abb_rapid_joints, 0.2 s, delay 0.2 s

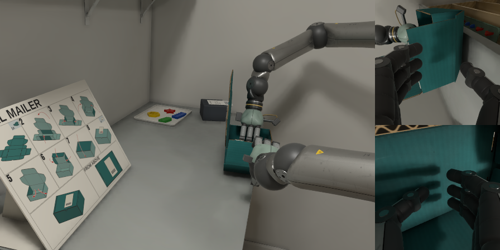R joints 85 43 -108 93 -51 10 50, 537 -148 877, 0 39 -92, -3 92 39, 24, tips 0 -21 144, 23 21 147, 0 21 146, -23 21 147. L joints 37 58 -61 103 -31 28 32, 492 86 959, 13 -94 -32, 14 33 -93, 53, tips 0 42 145, 23 -29 149, 0 -29 149, -23 -30 149. Torso joints 790. Base. Camera 494 920 1325, 23 -92 -33, -96 -26 7
T_ROB_R: MoveAbsJ [85.0,42.5,-108.4,93.4,-50.8,9.8,49.5], vmax, fine, tool0;
T_ROB_R: g_MoveTo 24.2;
T_ROB_R: Set_thumb [0.0,-20.8,144.1];
T_ROB_R: Set_index [23.0,21.2,146.8];
T_ROB_R: Set_middle [0.0,21.1,146.3];
T_ROB_R: Set_ring [-23.0,21.1,146.7];
T_ROB_L: MoveAbsJ [37.5,58.3,-61.4,103.3,-30.8,27.7,31.8], vmax, fine, tool0;
T_ROB_L: g_MoveTo 53.4;
T_ROB_L: Set_thumb [0.0,41.6,145.0];
T_ROB_L: Set_index [23.0,-29.1,149.3];
T_ROB_L: Set_middle [0.0,-29.5,149.0];
T_ROB_L: Set_ring [-23.0,-30.1,148.9];
Set_torso [789.5];
Set_base [0.0,0.0,0.0];

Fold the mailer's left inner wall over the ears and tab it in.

T_ROB_R: MoveAbsJ [83.5,42.2,-108.8,92.4,-49.3,10.0,48.7], vmax, fine, tool0;
T_ROB_R: g_MoveTo 43.4;
T_ROB_R: Set_thumb [0.0,-39.6,148.4];
T_ROB_R: Set_index [23.0,21.6,146.4];
T_ROB_R: Set_middle [0.0,21.5,146.4];
T_ROB_R: Set_ring [-23.0,21.6,146.4];
T_ROB_L: MoveAbsJ [37.6,58.1,-61.4,103.0,-31.0,27.8,31.9], vmax, fine, tool0;
T_ROB_L: g_MoveTo 37.9;
T_ROB_L: Set_thumb [0.0,41.4,144.9];
T_ROB_L: Set_index [23.0,-12.6,147.7];
T_ROB_L: Set_middle [0.0,-12.8,148.0];
T_ROB_L: Set_ring [-23.0,-14.2,147.9];
Set_torso [788.5];
Set_base [0.0,-0.1,0.0];
